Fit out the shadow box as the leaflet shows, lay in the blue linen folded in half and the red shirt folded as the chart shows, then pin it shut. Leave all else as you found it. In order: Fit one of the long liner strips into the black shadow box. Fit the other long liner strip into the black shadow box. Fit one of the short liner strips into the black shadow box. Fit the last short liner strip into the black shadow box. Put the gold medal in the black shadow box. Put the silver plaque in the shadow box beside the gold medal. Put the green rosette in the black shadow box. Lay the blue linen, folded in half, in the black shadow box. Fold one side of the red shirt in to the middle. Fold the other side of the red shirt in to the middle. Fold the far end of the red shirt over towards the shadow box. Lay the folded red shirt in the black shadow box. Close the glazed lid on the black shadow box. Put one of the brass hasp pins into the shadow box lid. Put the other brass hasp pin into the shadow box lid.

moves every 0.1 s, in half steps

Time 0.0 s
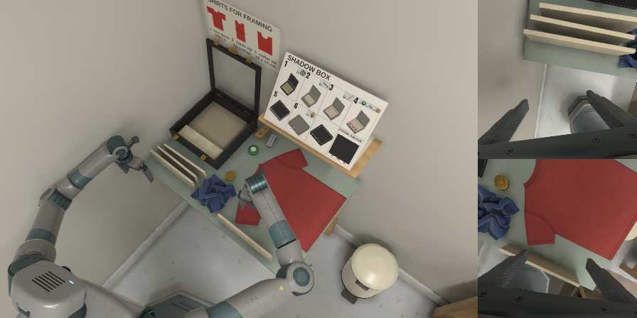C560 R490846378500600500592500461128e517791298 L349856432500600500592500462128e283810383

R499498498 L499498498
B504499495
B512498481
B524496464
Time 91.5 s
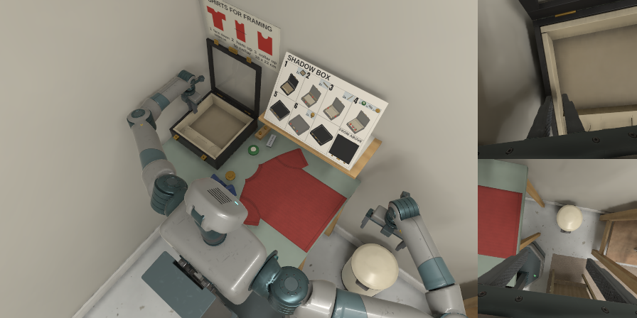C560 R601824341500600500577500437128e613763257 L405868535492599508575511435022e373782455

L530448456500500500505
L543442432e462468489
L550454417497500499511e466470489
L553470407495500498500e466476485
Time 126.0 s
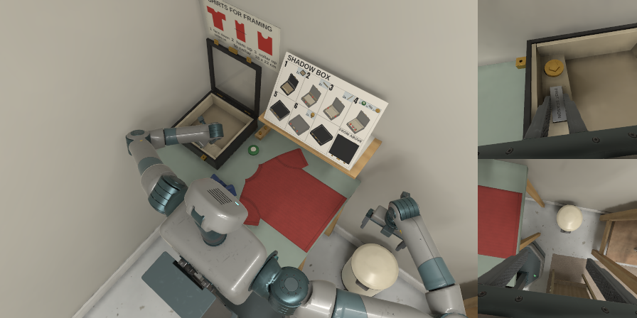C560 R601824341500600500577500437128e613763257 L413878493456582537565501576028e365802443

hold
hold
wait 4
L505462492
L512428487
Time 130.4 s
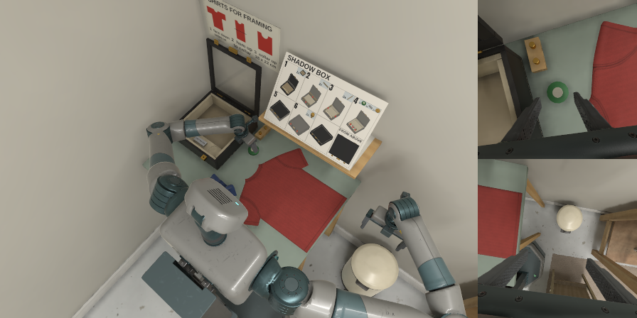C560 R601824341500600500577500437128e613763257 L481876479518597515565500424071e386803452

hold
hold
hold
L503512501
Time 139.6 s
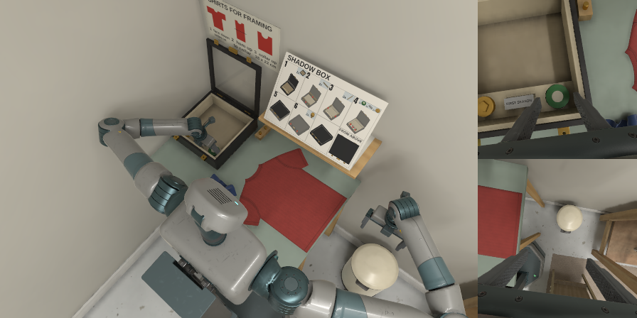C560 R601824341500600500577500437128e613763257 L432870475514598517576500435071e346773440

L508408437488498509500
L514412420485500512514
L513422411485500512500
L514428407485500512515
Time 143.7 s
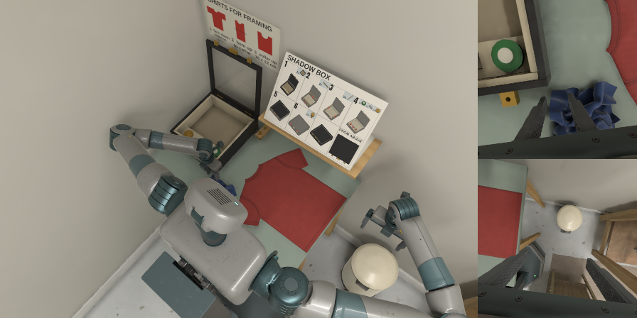C560 R601824341500600500577500437128e613763257 L433883442500600500577500436046e353787441

L499510498
L499508498
L499508498
L499508498
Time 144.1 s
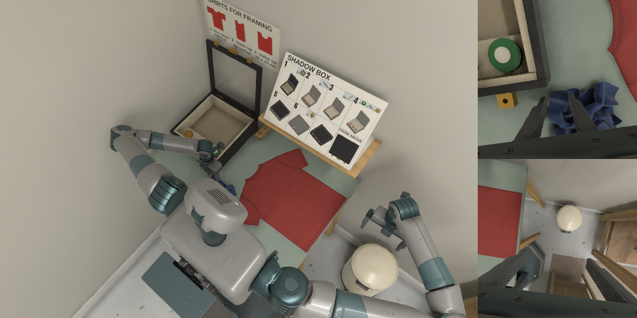C560 R601824341500600500577500437128e613763257 L433885441500600500577500436046e353788440

L499510498
L498510501
L498510501
L497510499
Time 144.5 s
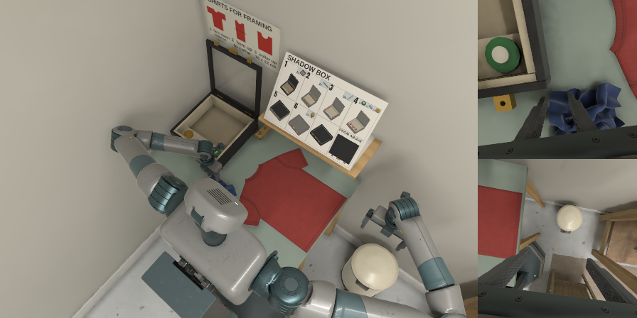C560 R601824341500600500577500437128e613763257 L433887442500600500577500436046e353789440

L499510498
L499510498
L499510498
L499510498
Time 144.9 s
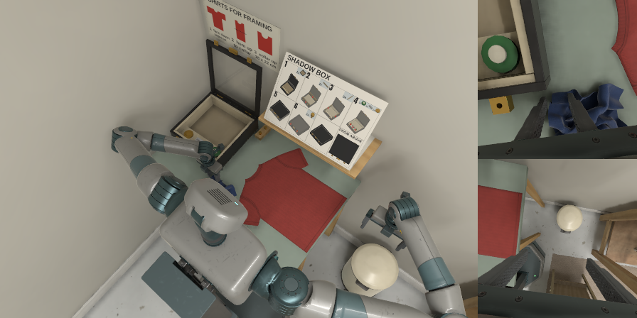C560 R601824341500600500577500437128e613763257 L433889442500600500577500436046e354790440

L499510498
L499510498
L499508498
L499506498
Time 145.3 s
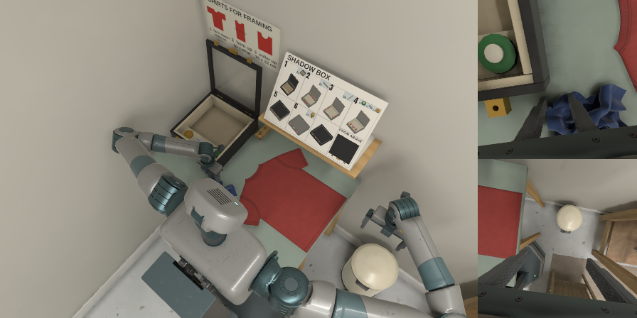C560 R601824341500600500577500437128e613763257 L433890442500600500577500436046e354791440

hold
L499498498
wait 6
L497502499
L497502499501500502492
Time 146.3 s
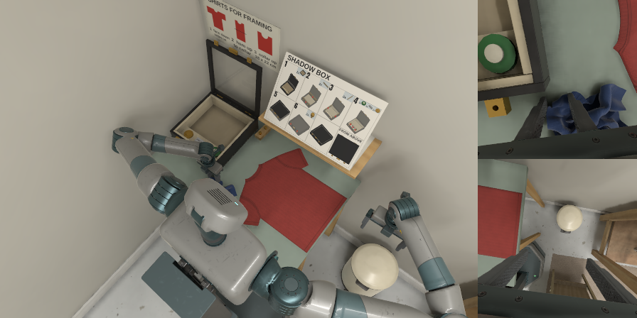C560 R601824341500600500577500437128e613763257 L433890442500600500577500436046e354791440

L497502499501500502493
hold
hold
L499502498500500500493
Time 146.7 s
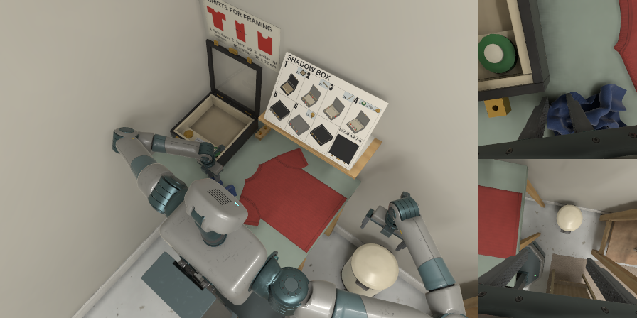C560 R601824341500600500577500437128e613763257 L433890442500600500577500436039e354792440

hold
L497504499
hold
L497502499500500500493
hold
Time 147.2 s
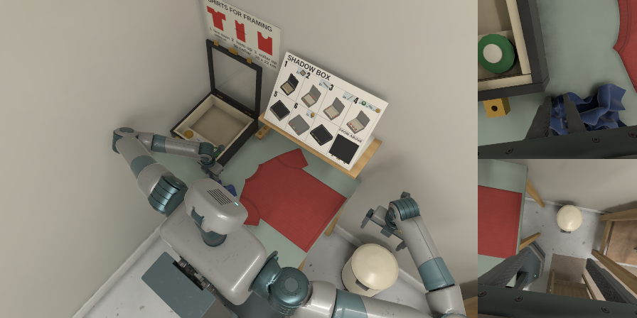C560 R601824341500600500577500437128e613763257 L433890441500600500577500436025e354792440

hold
hold
L496504501501500502493
hold
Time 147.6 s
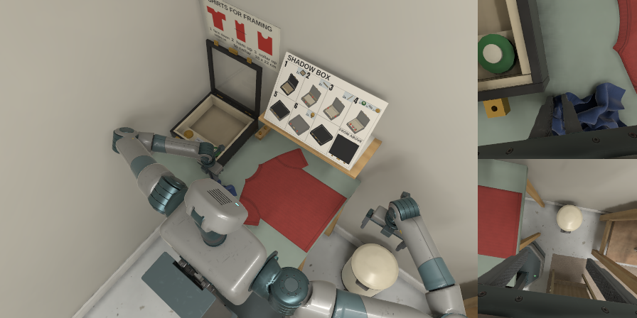C560 R601824341500600500577500437128e613763257 L433890441500600500577500436018e354792440

L496502501
hold
L496504501502500499494
hold
L496502500
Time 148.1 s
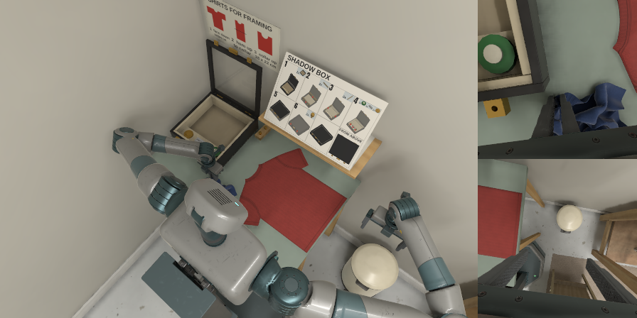C560 R601824341500600500577500437128e613763257 L433890441500600500577500436013e354792440

hold
L497504499501500502495
hold
hold
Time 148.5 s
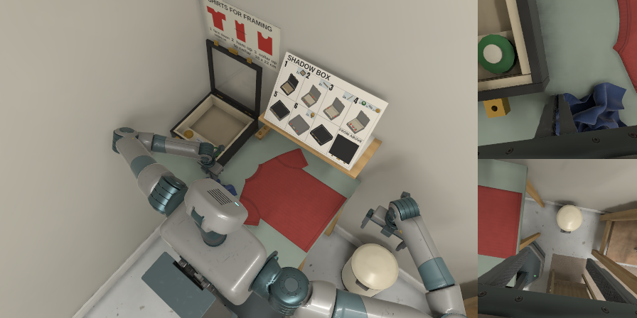C560 R601824341500600500577500437128e613763257 L433890441500600500577500436006e354792440

L496502500
L496502500500500500495
hold
hold
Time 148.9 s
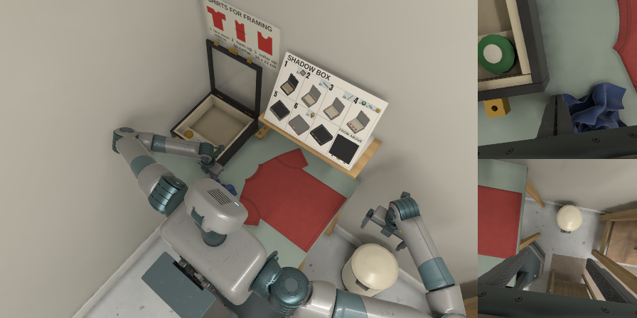C560 R601824341500600500577500437128e613763257 L433890441500600500577500436002e354792440

hold
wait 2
L496486501
L493470503
L493458503
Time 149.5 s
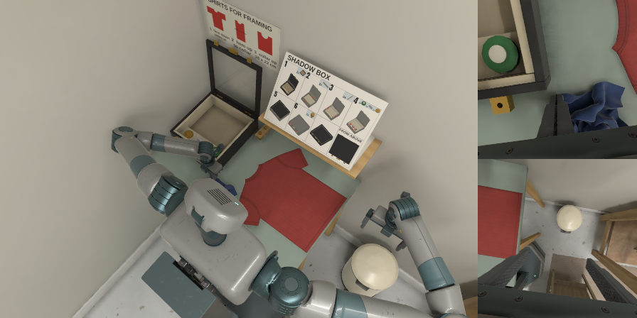C560 R601824341500600500577500437128e613763257 L433887442500600500577500436002e354791440

L493452503
L493452503
L493450503
L493452503
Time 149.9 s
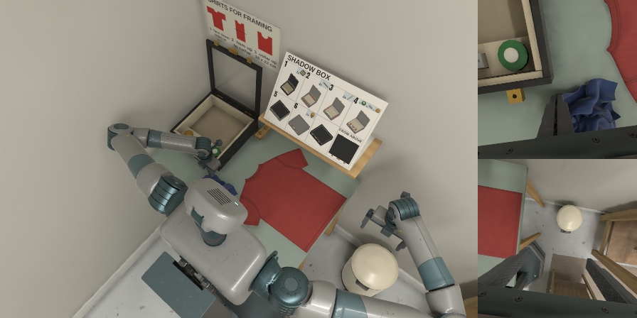C560 R601824341500600500577500437128e613763257 L432879442500600500577500436002e351785440

L493450503
L493452503
L494454500
L496468500
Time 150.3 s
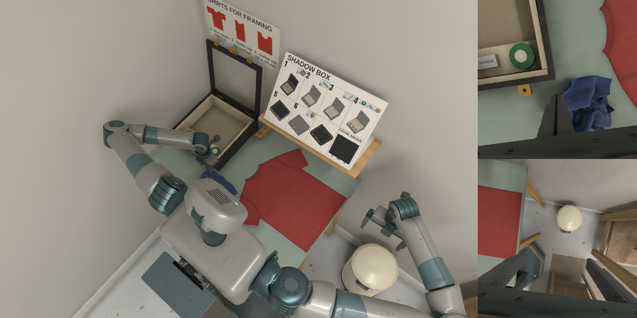C560 R601824341500600500577500437128e613763257 L430871443500600500577500436002e349780440

hold
hold
hold
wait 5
R467502515500500500495 L496498500
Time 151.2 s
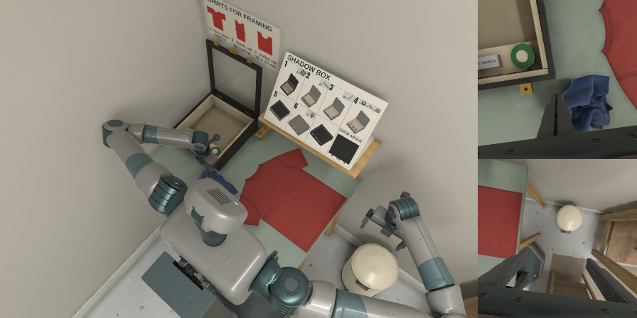C560 R601824341500600500577500437128e613763257 L430870443500600500577500436002e349779440

R435506531500498500490 L494496500
R407510544 L493494503
R402510546500496500494 L491494504
R402510546 L491494504
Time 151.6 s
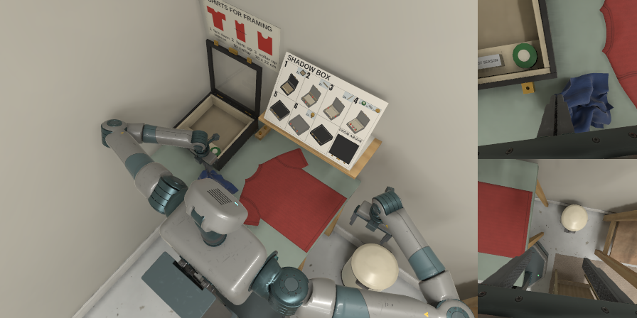C560 R588826348500600500578500438112e615766268 L429869444500600500577500436002e348778440

R404510545500496500495 L492494501
R404510545e504512601 L493492498
R402510546500496500495 L493492498
R402510546 L492492501
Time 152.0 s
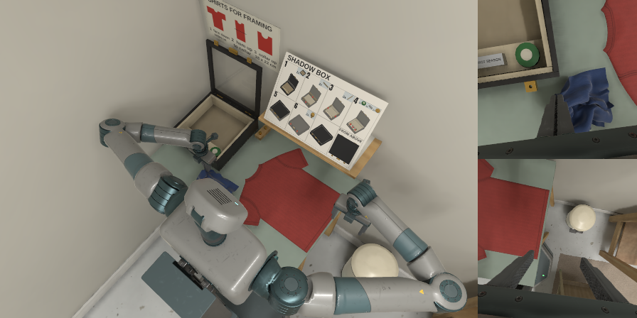C560 R571828356500600500579499439102e616768285 L428869444500600500577500436002e347776440

R402510546503496501495 L492494501
R403510543 L492494501
R403510543501496502494 L492492501
R404510545 L492492501
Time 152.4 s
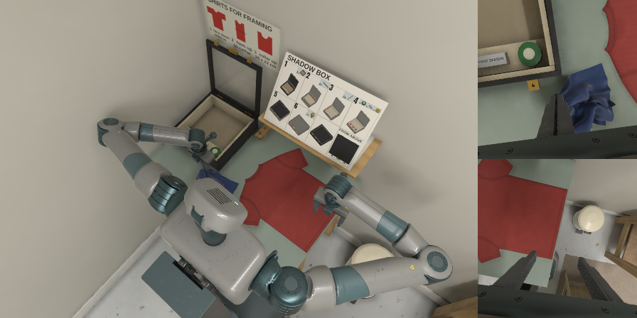C560 R554830365500600500580500441091e613772305 L427868445500600500577500436002e346774439

R404512545500496500495 L492492501
R404512545 L492494501
R404510545502496499495 L492492501
R404510545 L493492498
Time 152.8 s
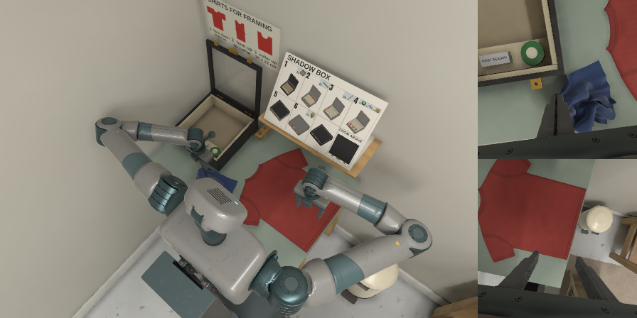C560 R537832373501600500582499442081e606776326 L425867445500600500577500436002e345772439

R403510543501496502495e443512603 L493492498
R405514543 L493492498
R407516544501498502496 L494492500
R408524546503498501500 L494492500
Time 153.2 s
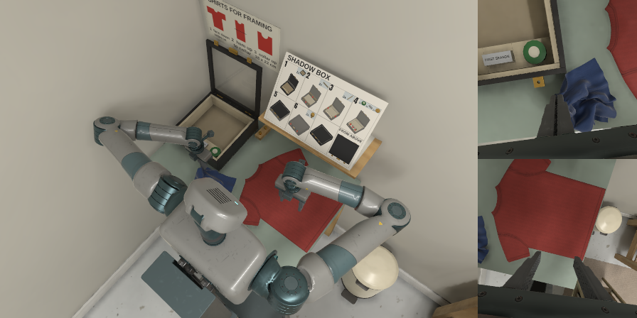C560 R521835382500600499583499443072e595778344 L424866446500600500577500436002e344770438

R411530547503498501495 L494492500
R411534547 L492492501
R413536546500498500496 L494492500
R412536544500496500500 L494492500
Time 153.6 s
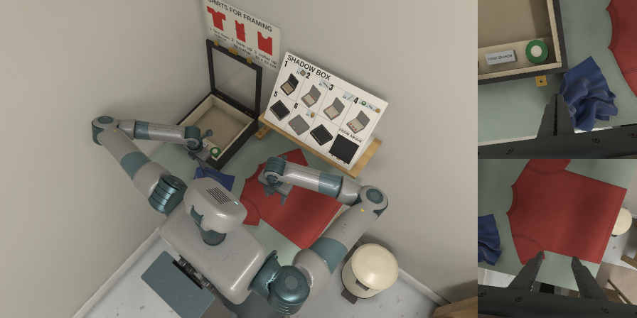C560 R505841391500600499583499444063e582783358 L423865446500600500577500436002e343769438

R413538546503496501496 L493492498
R413536546 L493492498
R413538546503498501496 L493492498
R412538544 L494492500
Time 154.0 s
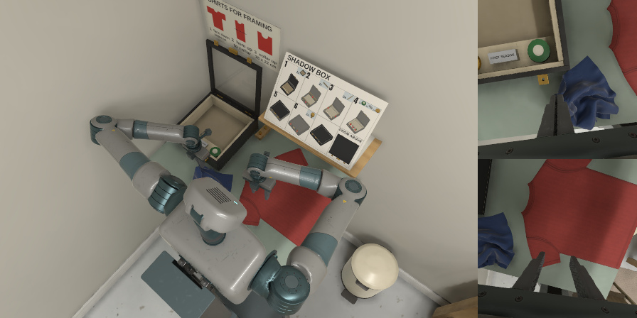C560 R490847399500600500584500446055e568787368 L422864447500600500577500436002e343767437

R413538546502498499495 L492492501
R413536546 L492492501
R413536546503496501496 L494492500
R415536545e409524530 L494494500
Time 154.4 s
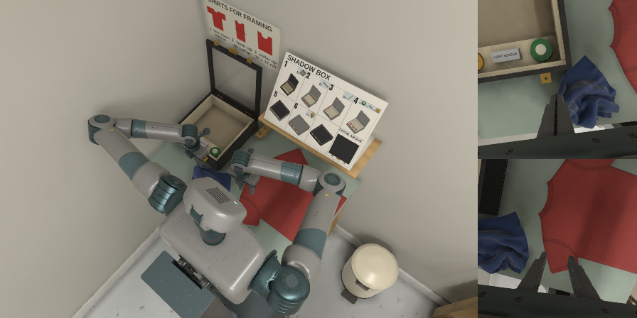C560 R474855408501600499585499447046e552791376 L420863447500600500577500436002e342765436

R419534541 L494494500
R442524528 L496494500
hold
hold
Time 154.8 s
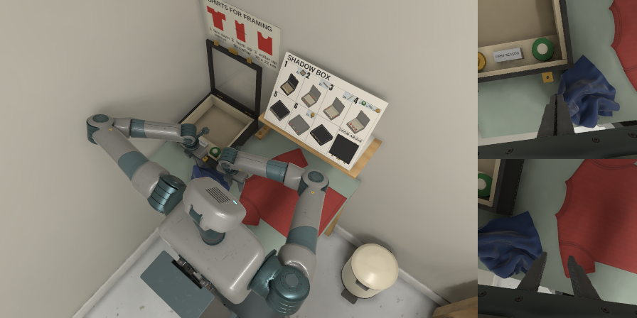C560 R463859414500600500585500448046e541793380 L419862448500600500577500436002e341764436

hold
R501498497
hold
hold
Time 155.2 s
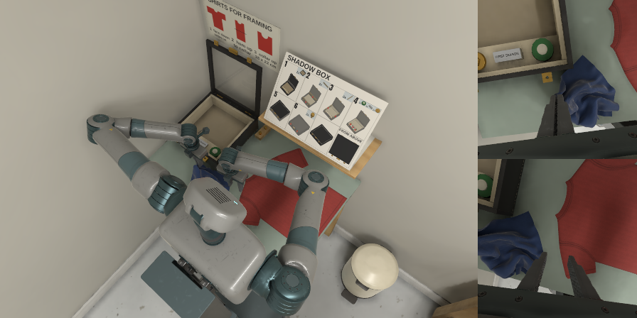C560 R463859414500600500585500448046e541793380 L419862448500600500577500436002e341764436

L499498496
hold
hold
hold
hold
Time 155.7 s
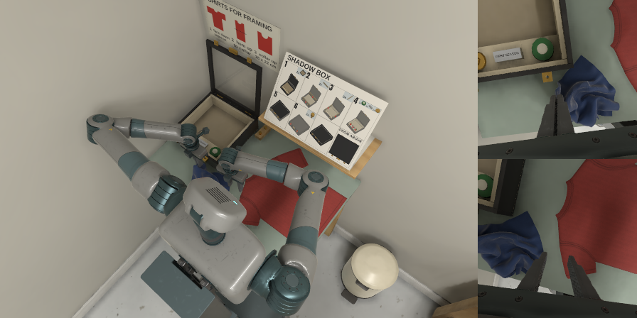C560 R463859414500600500585500448046e541793380 L419862448500600500577500436002e341764436

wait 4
R496502512506486498500
R493508526512472498497
R488512537516462496500
R487512539518460495500
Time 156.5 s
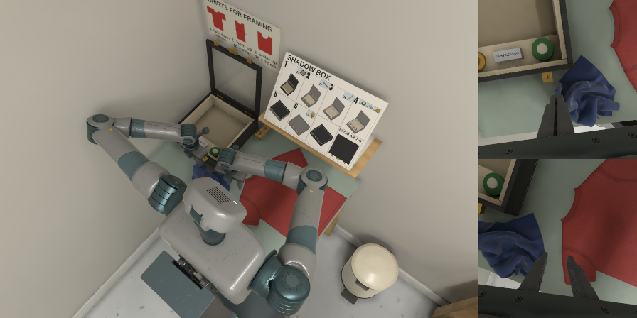C560 R462861418501600505591501459043e540792381 L419862448500600500577500436002e341764436

R487512539519460495500
R487512539520460497497
R485512540518460497500
R485512540518460497500
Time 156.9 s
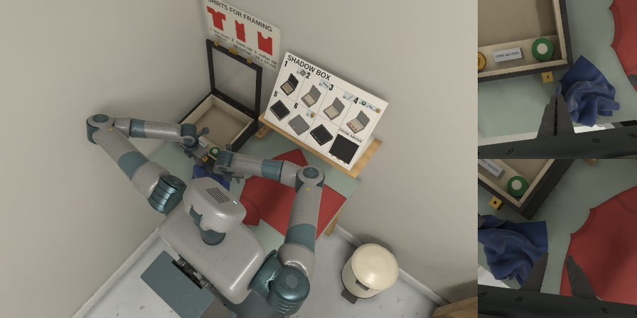C560 R460863425501599517599502483040e538789382 L419862448500600500577500436002e341764436

R485512540518460497500
R484514538518460497497e494500502
R479518540519460499500e494506500
R474526540520460501500e493512498
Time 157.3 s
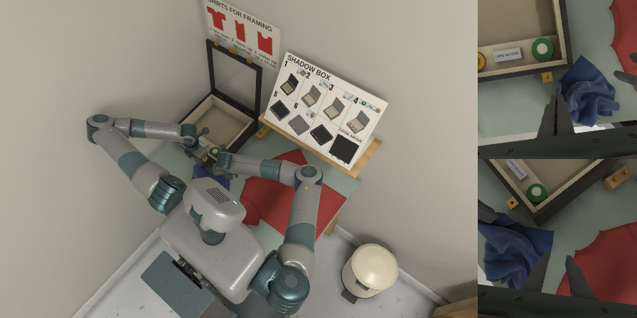C560 R457866433497596527600501508037e537789383 L419862448500600500577500436002e341764436

R469536542519460504500e490520495
R464542541517462506500
R462546542517462506500
R460546541517460506496
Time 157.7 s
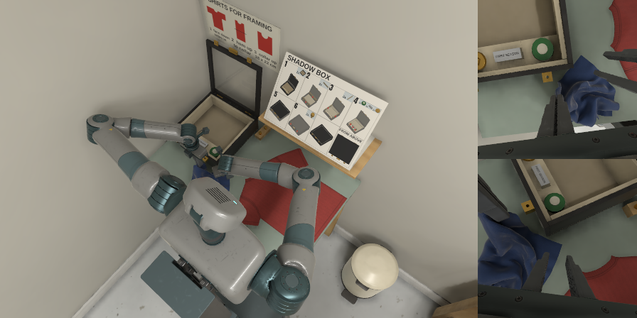C560 R451874441487593535595501531037e535792382 L419862448500600500577500436002e341764436

R460546541517460506500
R463542538517462506500
R475530524513474506500
hold
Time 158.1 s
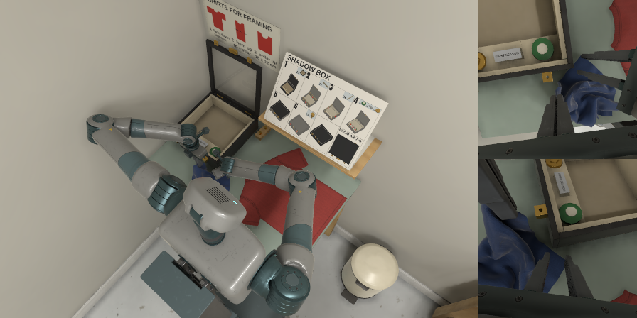C560 R445881448476589540586500551033e532796381 L419862448500600500577500436002e341764436

R496502501
hold
hold
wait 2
R501500497
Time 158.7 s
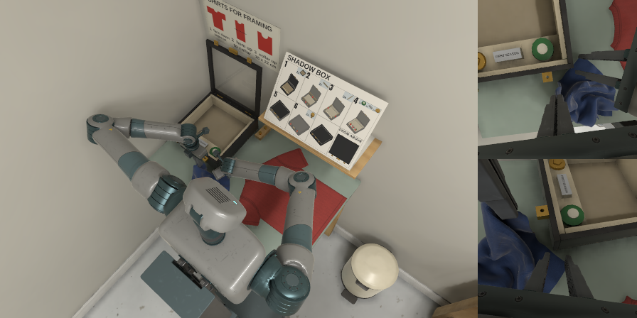C560 R444882448475588540585500553033e532797381 L419862448500600500577500436002e341764436

R501504497
R501508497
R500510496
R500512496
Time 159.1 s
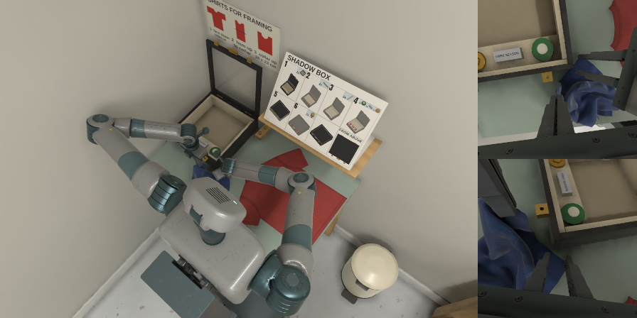C560 R444884448475588540585500553033e531798381 L419862448500600500577500436002e341764436

R501512497
R501512497
R501510497
R501510497
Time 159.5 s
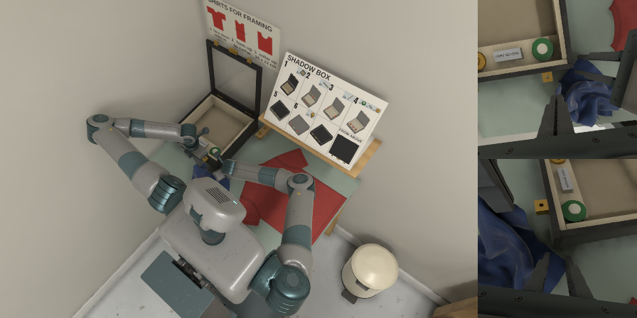C560 R444886448475588540585500553033e531799380 L419862448500600500577500436002e341764436

R501510497
R501512497
R501512497
R501512497
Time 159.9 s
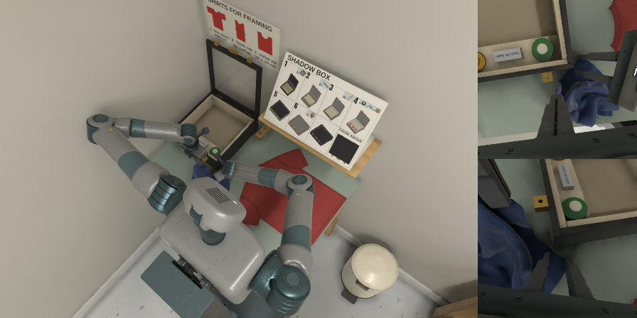C560 R445889448475588540585500553033e530800380 L419862448500600500577500436002e341764436

R500510496
R500508496
R501498497
hold
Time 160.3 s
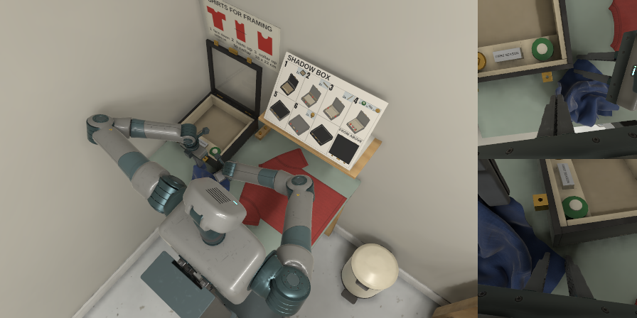C560 R445889448475588541585500553033e530801379 L419862447500600500577500436002e341764436

hold
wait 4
R499500496
R500500496500500500494
hold
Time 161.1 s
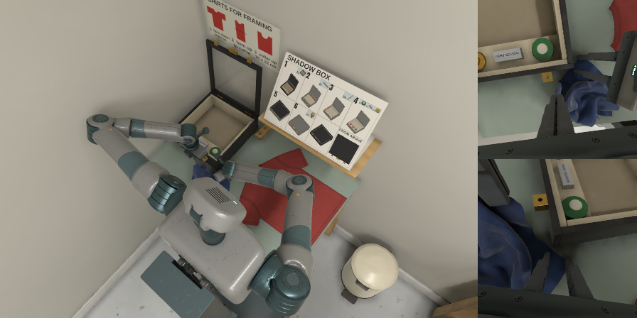C560 R445889448475588540585500553027e530801379 L419862447500600500577500436002e341764436

R500502496
hold
R501502497500500500496
hold
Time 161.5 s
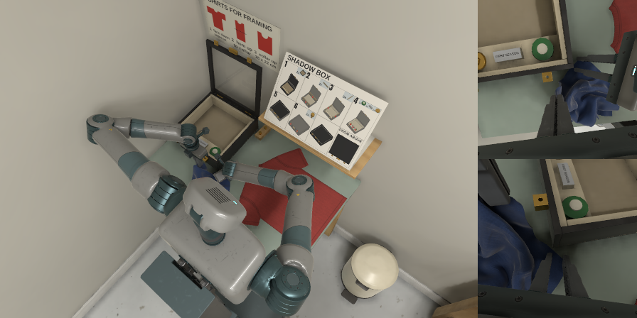C560 R445889448475588541585500553023e530801379 L419862447500600500577500436002e341764436

R499502498500500500495
hold
R499502496500500500495
hold
